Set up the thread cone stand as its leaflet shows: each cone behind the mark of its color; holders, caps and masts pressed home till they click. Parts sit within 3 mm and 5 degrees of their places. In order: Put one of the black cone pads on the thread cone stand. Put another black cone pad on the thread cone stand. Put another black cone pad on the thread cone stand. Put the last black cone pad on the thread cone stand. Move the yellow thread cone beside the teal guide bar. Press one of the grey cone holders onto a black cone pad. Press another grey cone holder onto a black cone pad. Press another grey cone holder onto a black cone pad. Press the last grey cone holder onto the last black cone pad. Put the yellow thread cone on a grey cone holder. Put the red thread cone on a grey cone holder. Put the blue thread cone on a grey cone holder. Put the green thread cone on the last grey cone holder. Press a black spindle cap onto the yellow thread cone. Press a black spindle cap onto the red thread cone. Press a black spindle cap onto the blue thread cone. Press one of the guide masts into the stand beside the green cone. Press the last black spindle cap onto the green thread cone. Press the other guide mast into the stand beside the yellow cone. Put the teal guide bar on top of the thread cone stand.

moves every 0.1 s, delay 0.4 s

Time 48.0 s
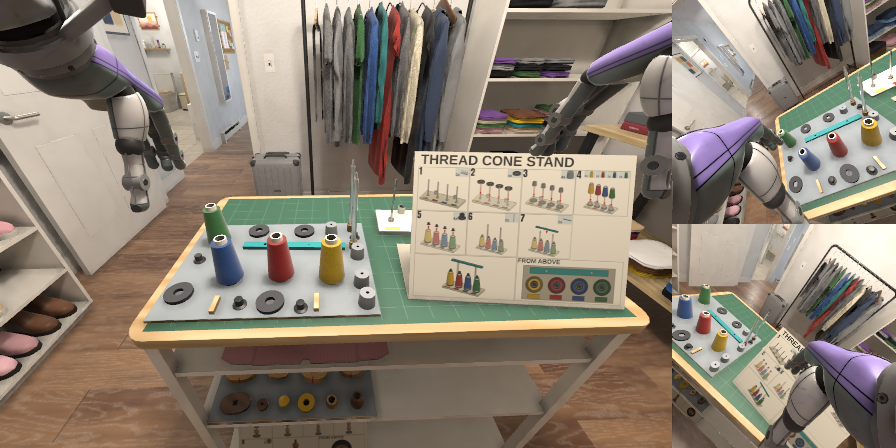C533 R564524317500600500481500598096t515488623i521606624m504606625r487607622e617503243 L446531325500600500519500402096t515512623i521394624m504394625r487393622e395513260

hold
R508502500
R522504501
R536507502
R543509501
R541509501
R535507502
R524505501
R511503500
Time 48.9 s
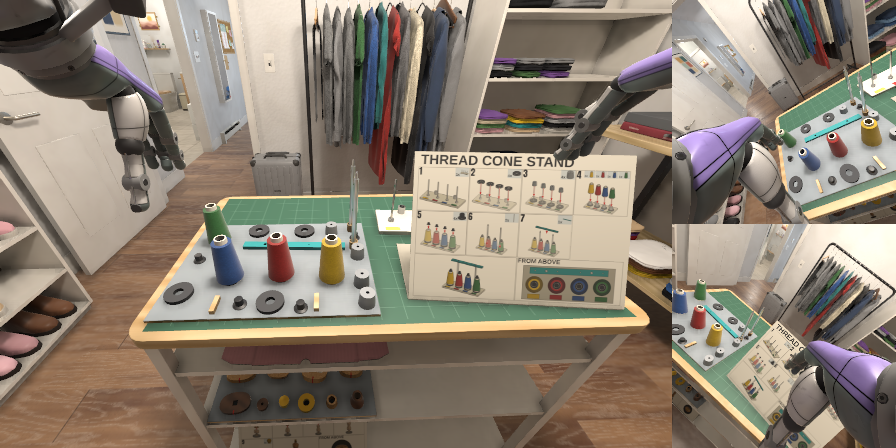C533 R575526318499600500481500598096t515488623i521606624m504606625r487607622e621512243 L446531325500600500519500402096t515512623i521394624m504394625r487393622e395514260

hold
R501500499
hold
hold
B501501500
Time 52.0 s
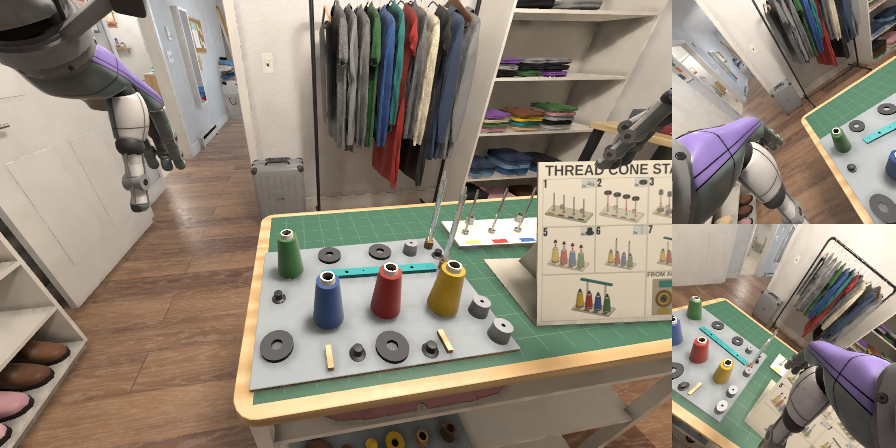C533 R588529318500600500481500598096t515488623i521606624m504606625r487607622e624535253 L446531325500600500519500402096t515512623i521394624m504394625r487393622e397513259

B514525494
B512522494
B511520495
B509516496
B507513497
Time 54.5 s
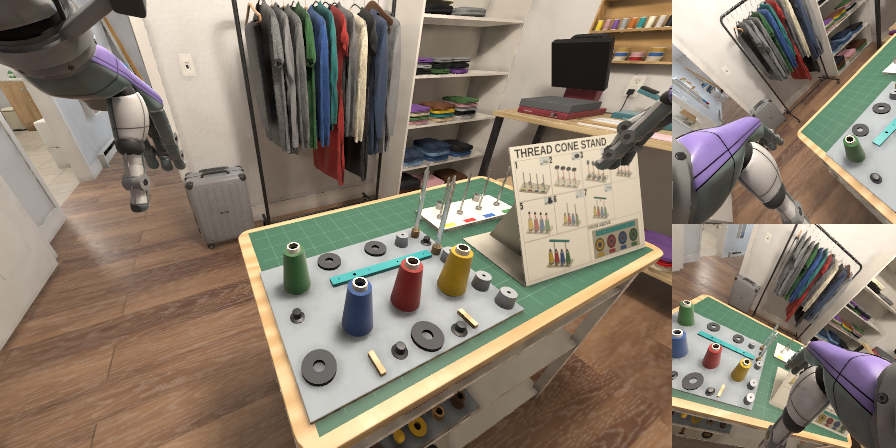C533 R588529318500600500481500598096t515488623i521606624m504606625r487607622e622535256 L446531325500600500519500402096t515512623i521394624m504394625r487393622e395513258

B502537436
B502538434
B502539433
B503540431
B503541431
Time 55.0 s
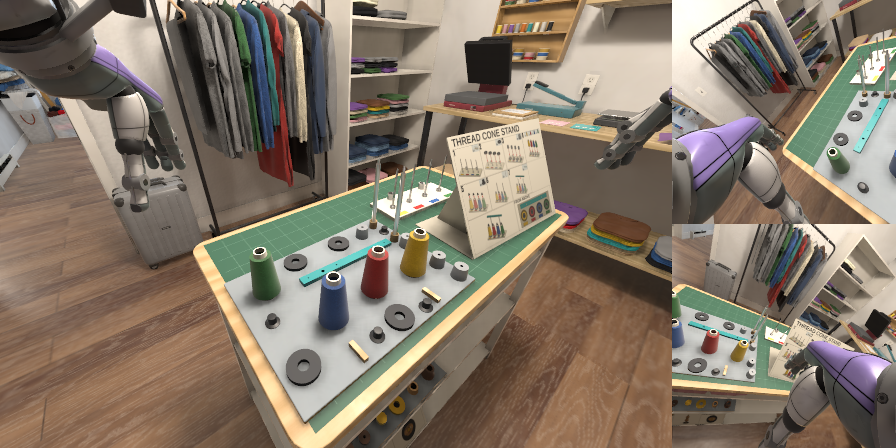C533 R588529318500600500481500598096t515488623i521606624m504606625r487607622e621535254 L446531325500600500519500402096t515512623i521394624m504394625r487393622e395513260

B503541430
B502540430
B503541428
B503541429
B503541430
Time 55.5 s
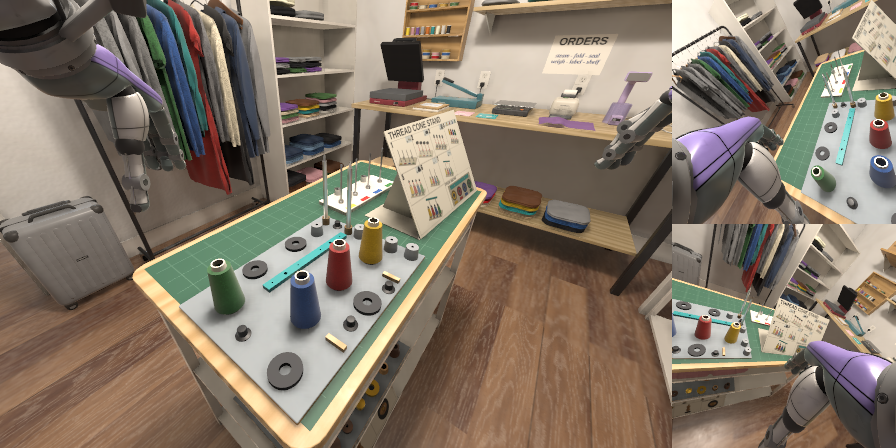C533 R588529318500600500481500598096t515488623i521606624m504606625r487607622e622535257 L446531325500600500519500402096t515512623i521394624m504394625r487393622e395513258

B502540431
B502539433
B502538435
B502536438
B502535439
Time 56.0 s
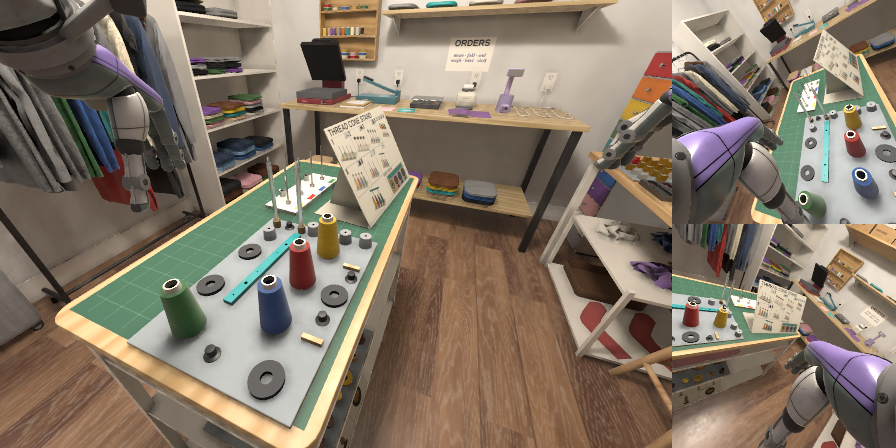C533 R588529318500600500481500598096t515488623i521606624m504606625r487607622e622535257 L446531325500600500519500402096t515512623i521394624m504394625r487393622e395513258

B502534442
B502533443
B501531447
B501529449
B501527453
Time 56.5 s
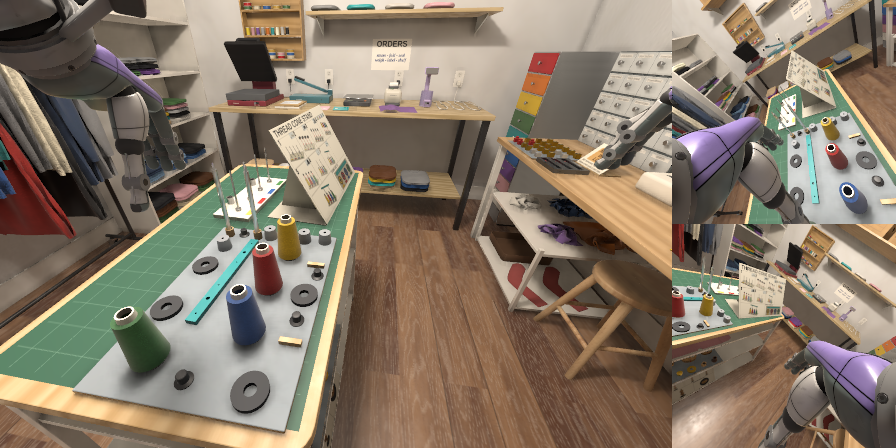C533 R588529318500600500481500598096t515488623i521606624m504606625r487607622e622535257 L446531325500600500519500402096t515512623i521394624m504394625r487393622e395513258

B501525457
B501523461
B501521464
B501518469
B500515474
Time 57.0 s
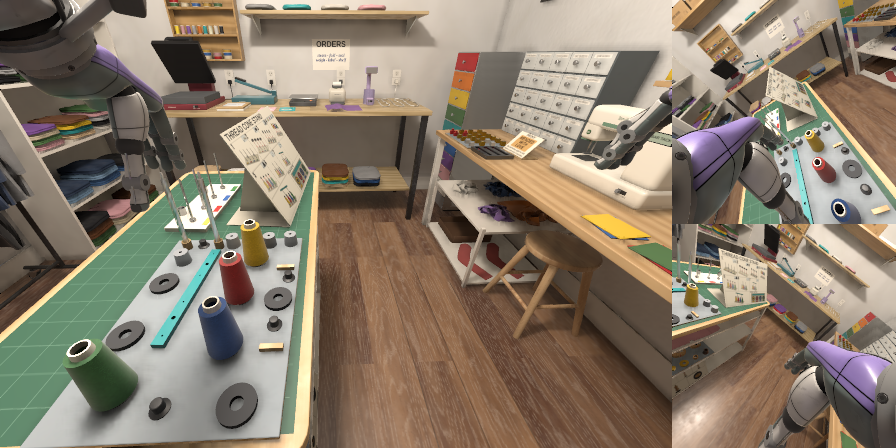C533 R588529318500600500481500598096t515488623i521606624m504606625r487607622e622535256 L446531325500600500519500402096t515512623i521394624m504394625r487393622e395513259

B500513478
B500511482
B500508486
B500505491
hold
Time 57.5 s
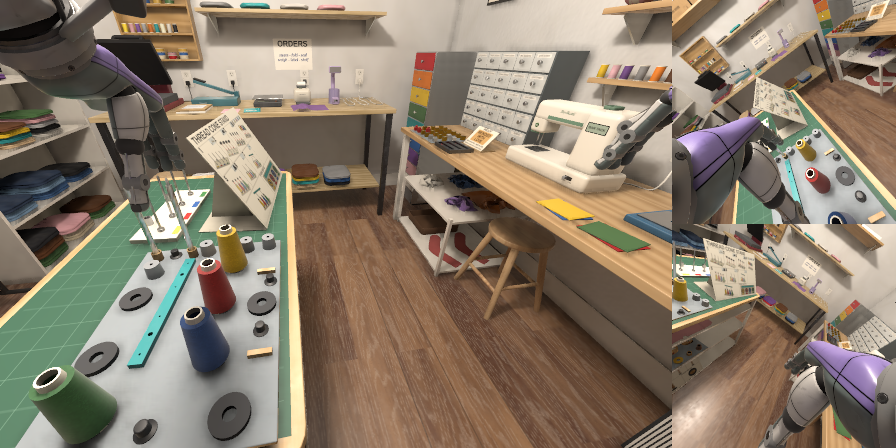C533 R588529318500600500481500598096t515488623i521606624m504606625r487607622e622535254 L446531325500600500519500402096t515512623i521394624m504394625r487393622e395513260

B500501499
B500503500
B500506500
B500508500
B500511500
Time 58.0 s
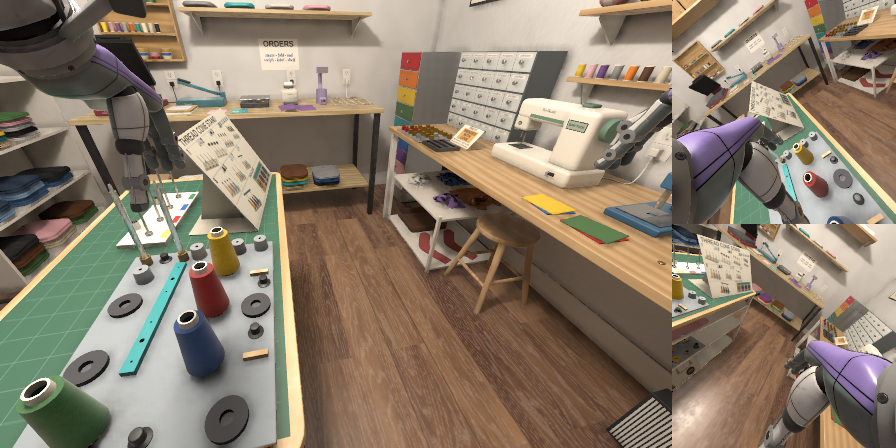C533 R588529318500600500481500598096t515488623i521606624m504606625r487607622e621535254 L446531325500600500519500402096t515512623i521394624m504394625r487393622e395513260

B500513500
B500516500
B500518500
B500521500
B500522500
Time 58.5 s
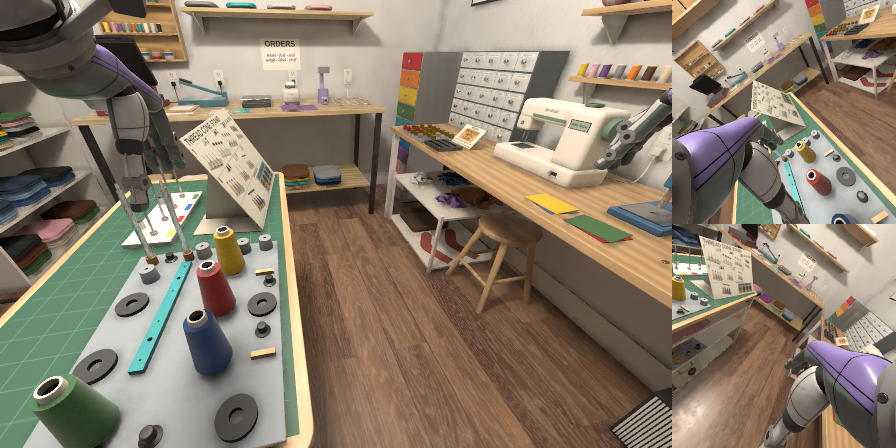C533 R588529318500600500481500598096t515488623i521606624m504606625r487607622e621535254 L446531325500600500519500402096t515512623i521394624m504394625r487393622e394513260

B500525500
B500527501
B500528501
B500530500
B500532500
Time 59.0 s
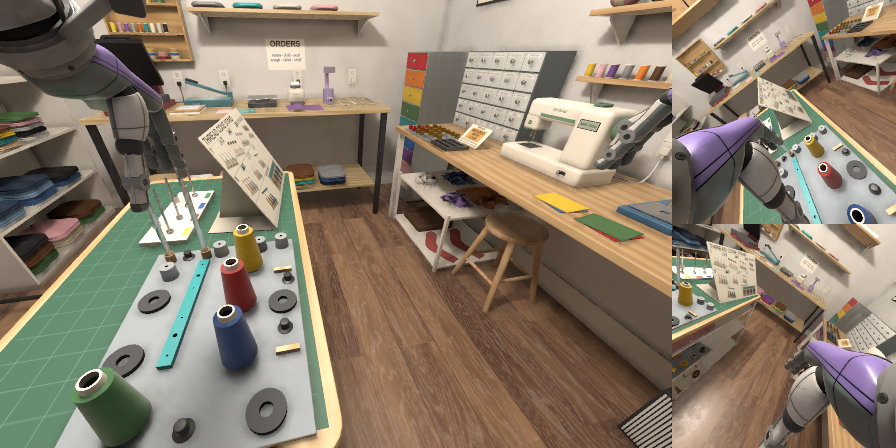C533 R588529318500600500481500598096t515488623i521606624m504606625r487607622e621535254 L446531325500600500519500402096t515512623i521394624m504394625r487393622e394513260

B500535500
B500535501
B500537500
B500537500
B500538500
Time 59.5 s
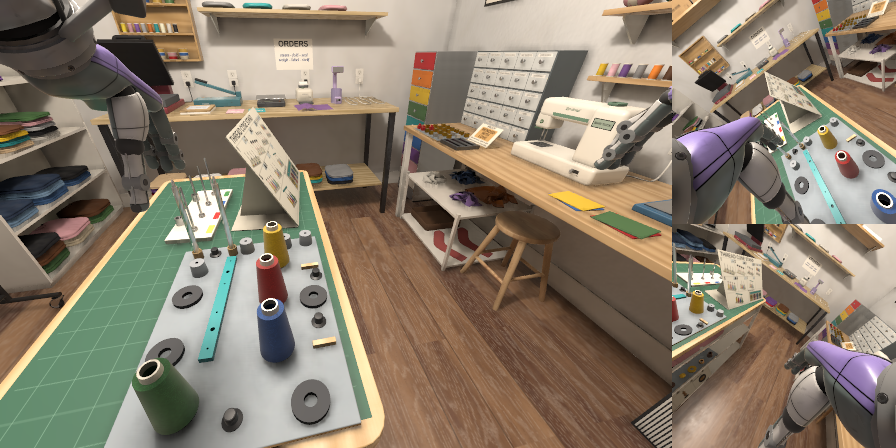C533 R588529318500600500481500598096t515488623i521606624m504606625r487607622e623535254 L446531325500600500519500402096t515512623i521394624m504394625r487393622e396513260

B500539501
B500540501
B500541500
B500541500
B500542500
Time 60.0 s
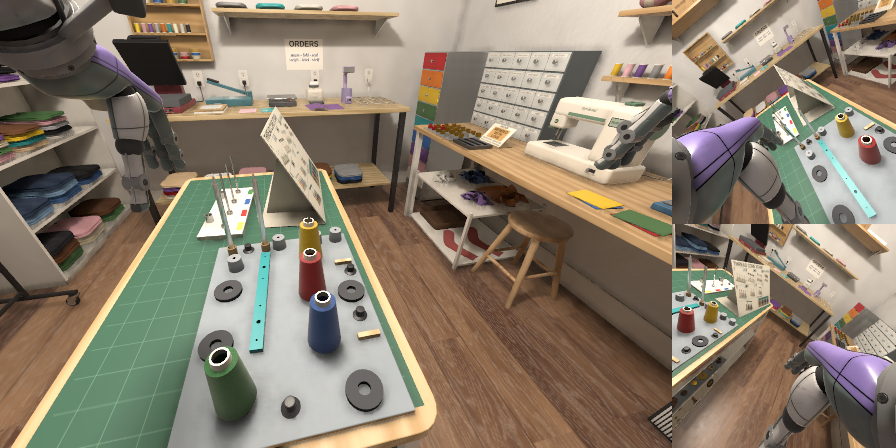C533 R588529318500600500481500598096t515488623i521606624m504606625r487607622e622535254 L446531325500600500519500402096t515512623i521394624m504394625r487393622e395513260

B500541501
B500541500
B500540500
B500540500
B500540501
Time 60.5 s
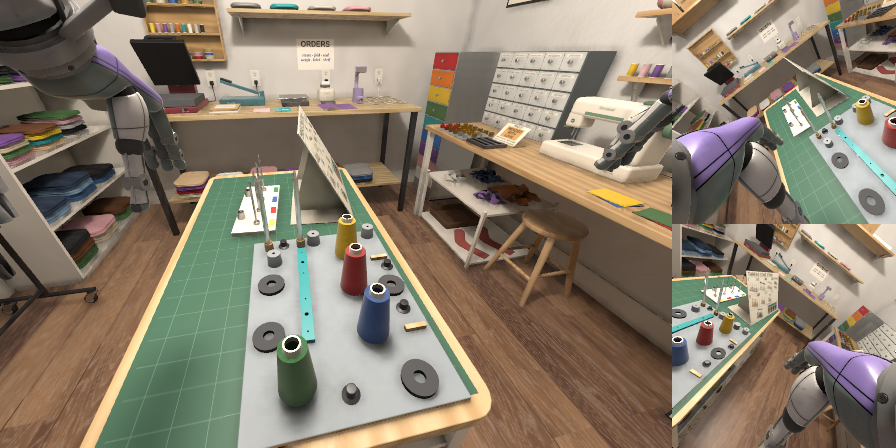C533 R588529318500600500481500598096t515488623i521606624m504606625r487607622e624535254 L446531325500600500519500402096t515512623i521394624m504394625r487393622e397513260

B500539501
B500538500
B500537500
B500537500
B500535501
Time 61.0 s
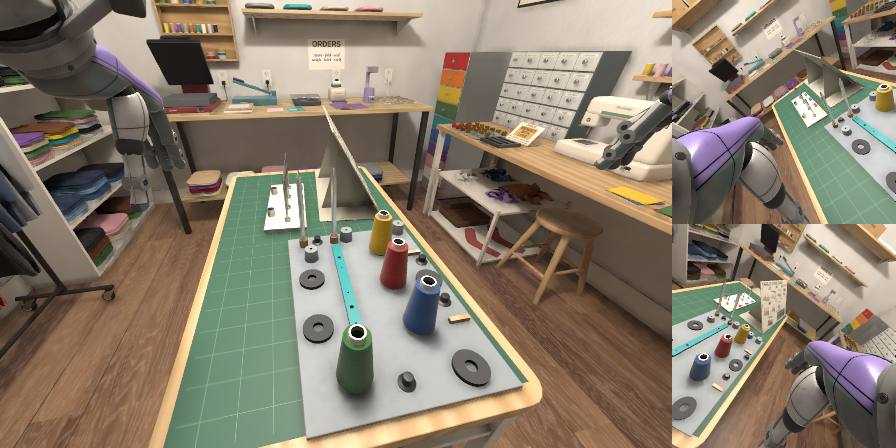C533 R588529318500600500481500598096t515488623i521606624m504606625r487607622e622535254 L446531325500600500519500402096t515512623i521394624m504394625r487393622e395514260

B500533500
B500532500
B500530500
B500528501
B500526500
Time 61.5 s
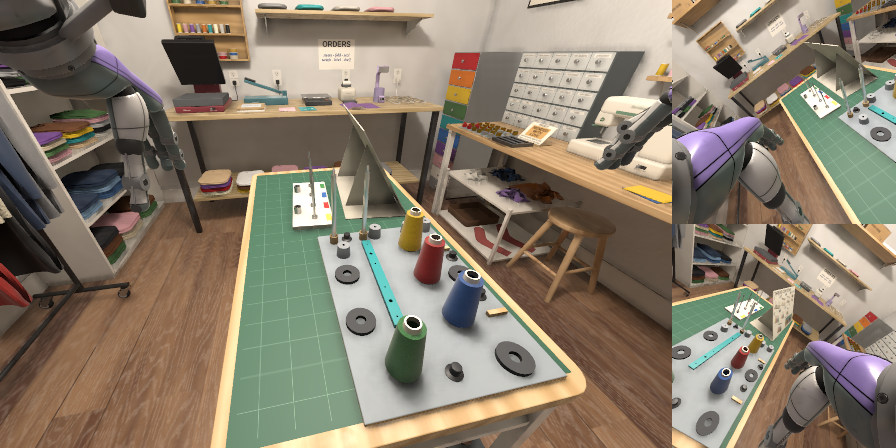C533 R588529318500600500481500598096t515488623i521606624m504606625r487607622e622535254 L446531325500600500519500402096t515512623i521394624m504394625r487393622e395514260

B500524500
B500521500
B500519501
B500517500
B500515500
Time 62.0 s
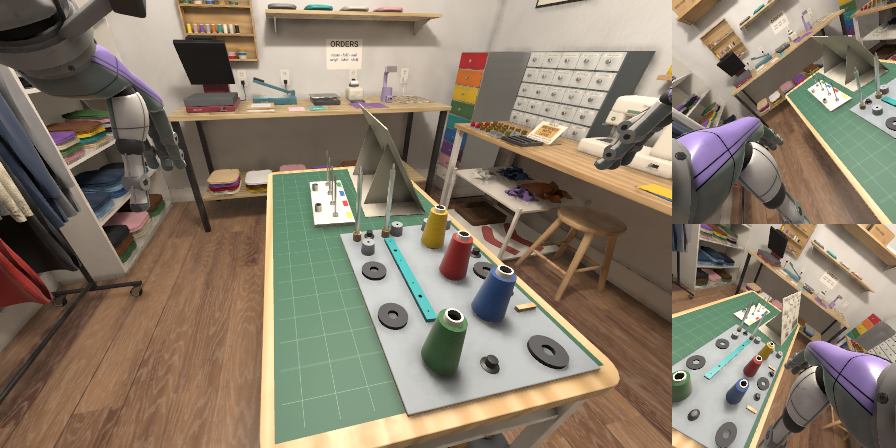C533 R588529318500600500481500598096t515488623i521606624m504606625r487607622e623535254 L446531325500600500519500402096t515512623i521394624m504394625r487393622e396514260

B500513500
B500510500
B500507500
B500505500
hold
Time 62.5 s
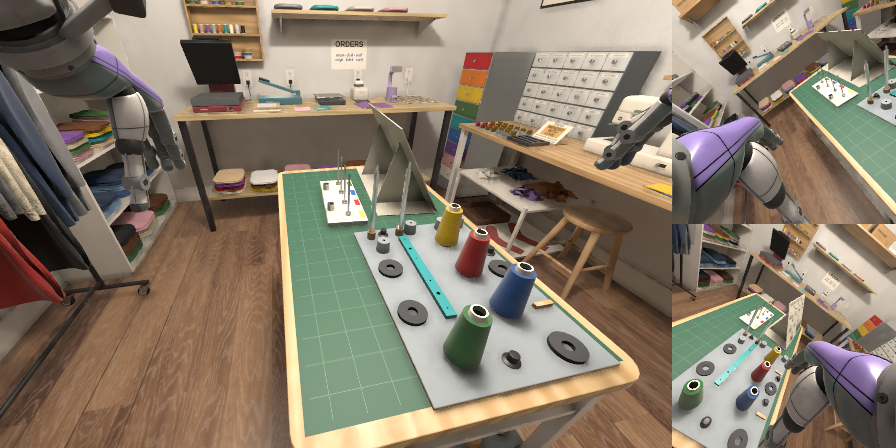C533 R588529318500600500481500598096t515488623i521606624m504606625r487607622e622535254 L446531325500600500519500402096t515512623i521394624m504394625r487393622e395514260

B499501496
B498503487
B496506476
B494508465
B493511455
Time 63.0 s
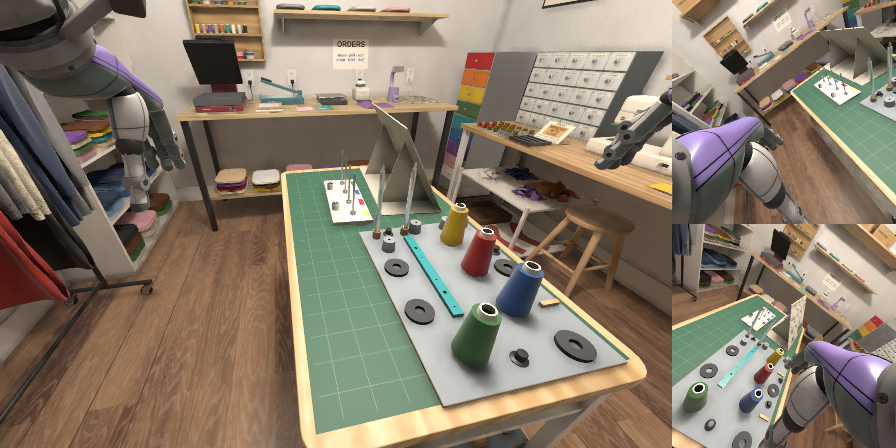C533 R588529318500600500481500598096t515488623i521606624m504606625r487607622e622535253 L446531325500600500519500402096t515512623i521394624m504394625r487393622e395514260

B492513446
B491515437
B490516430
B489517426
B489518424
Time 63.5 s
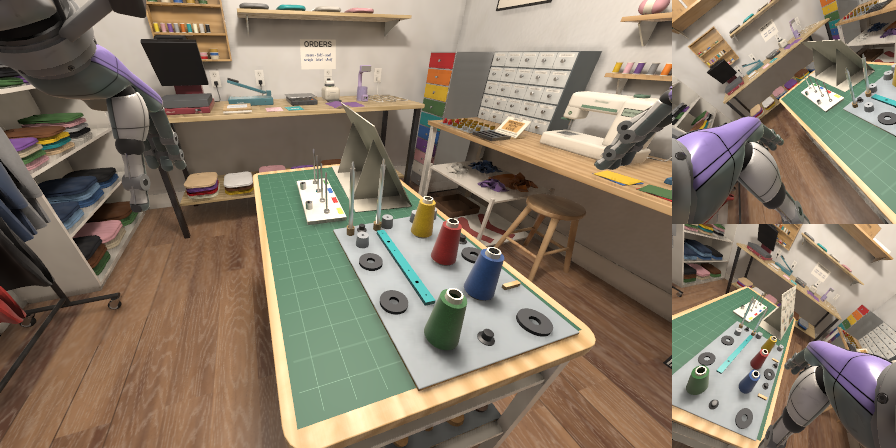C533 R588529318500600500481500598096t515488623i521606624m504606625r487607622e621535257 L446531325500600500519500402096t515512623i521394624m504394625r487393622e394514258

B488519420
B488520419
B488519420
B489518422
B490517428
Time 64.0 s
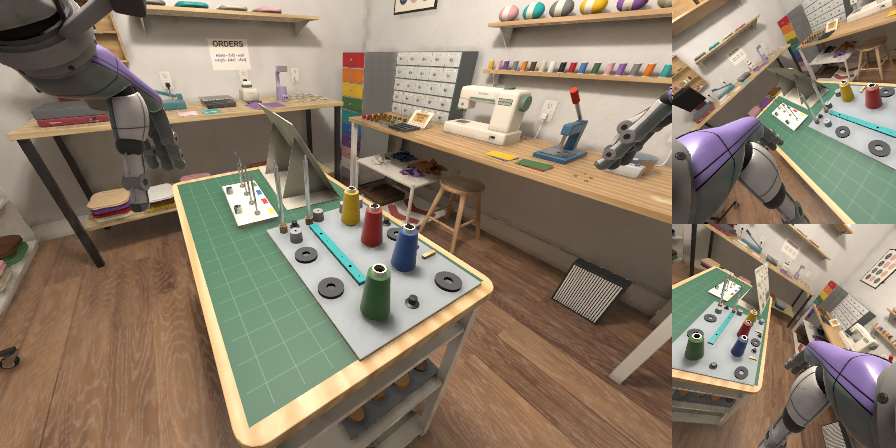C533 R588529318500600500481500598096t515488623i521606624m504606625r487607622e620535258 L446531325500600500519500402096t515512623i521394624m504394625r487393622e393513257

B490517431
B491515438
B492512446
B493510455
B494508466
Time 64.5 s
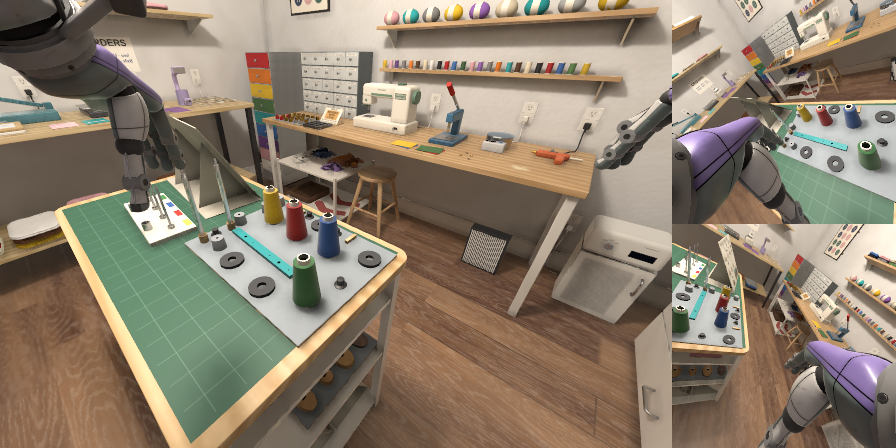C533 R588529318500600500481500598096t515488623i521606624m504606625r487607622e621535257 L446531325500600500519500402096t515512623i521394624m504394625r487393622e394513258

B496506477
B498503487
hold
hold
hold
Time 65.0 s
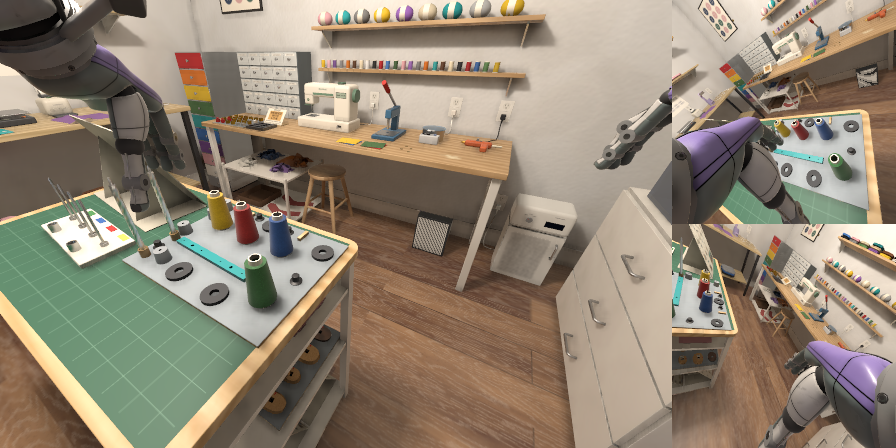C533 R588529318500600500481500598096t515488623i521606624m504606625r487607622e621535255 L446531325500600500519500402096t515512623i521394624m504394625r487393622e394513259

hold
B501501500
B508505499
B520511499
B530516499
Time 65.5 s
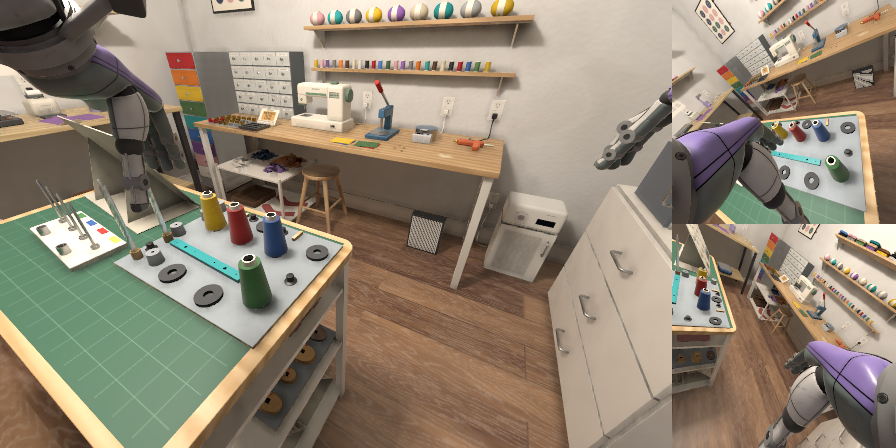C533 R588529318500600500481500598096t515488623i521606624m504606625r487607622e622535254 L446531325500600500519500402096t515512623i521394624m504394625r487393622e395514260

B530517499
B519511499
hold
hold
hold
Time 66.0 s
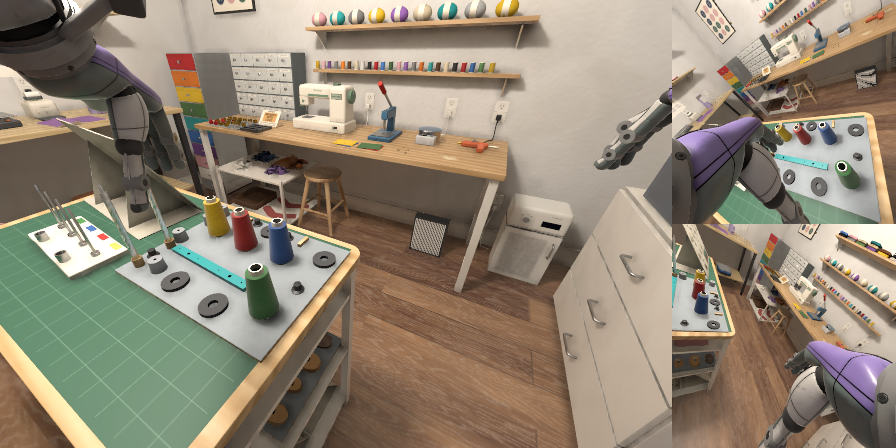C533 R588529318500600500481500598096t515488623i521606624m504606625r487607622e622535253 L446532325500600500519500402096t515512623i521394624m504394625r487393622e395513259

hold
hold
hold
hold
hold
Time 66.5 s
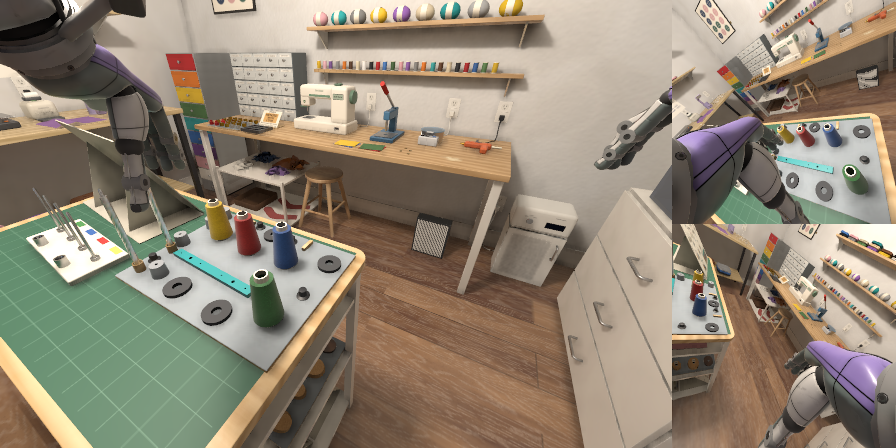C533 R588529318500600500481500598096t515488623i521606624m504606625r487607622e622535254 L446531325500600500519500402096t515512623i521394624m504394625r487393622e395513260

hold
hold
hold
Li499500500m500508500r500502501
Li497500500m500530494r500525500
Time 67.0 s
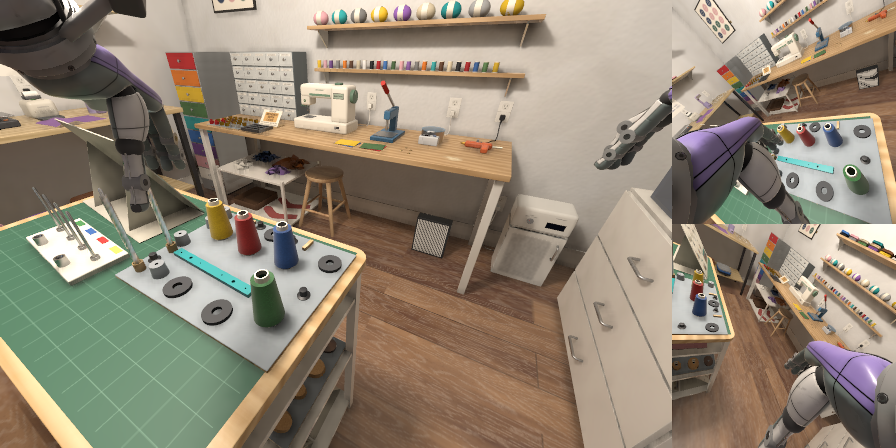C533 R588529318500600500481500598096t515488623i521606624m504606625r487607622e622535254 L446531325500600500519500402096t515512623i521394624m504394625r487393622e395513260

Li495500500m501552474r501555484
Lm502550454r502558458
Li497500500m502528458r502536447
Lm501508477r501510466
Lm500501493r501501486
Lr501500495
L502502502t500497501i500507502
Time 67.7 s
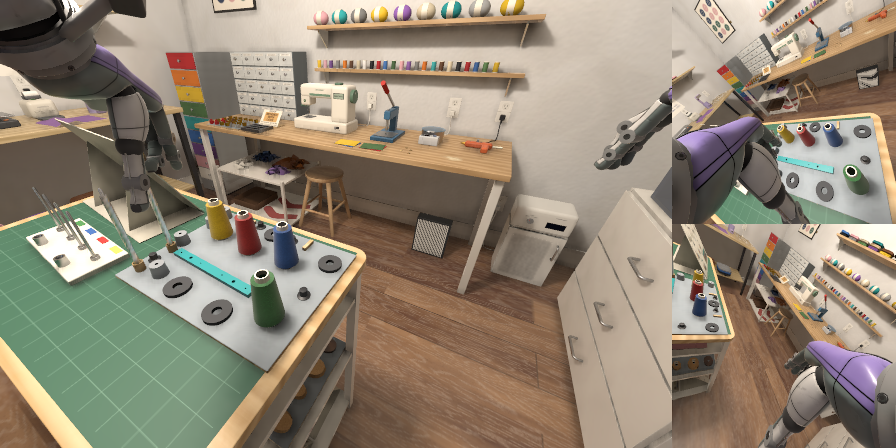C533 R588529318500600500481500598096t515488623i521606624m504606625r487607622e622535254 L446531325500600500519500402075t515512623i517396624m505448598r488449603e395513260

L510511508500498499500t500491501i500513501
L518521515501496497500t500489501i500515498
L526529521501495495500t500489500i500511494
L530534524502493494500t500491497i500506493
L531536526503492494500t500489491i500504493
